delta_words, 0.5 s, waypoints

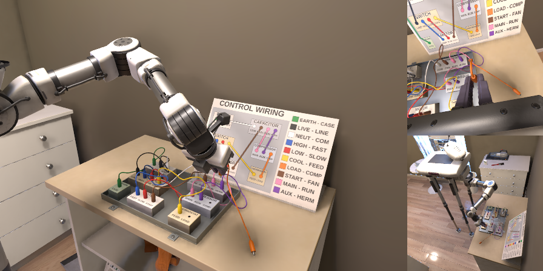R 45 372 654, 34 77 54, 84 0 -53, 11. Base. Camera 560, 0 39 92, 100 -1 0

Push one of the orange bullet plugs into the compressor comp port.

R left 8 down 23 away 16 tipaway 0 close 11 B500500500
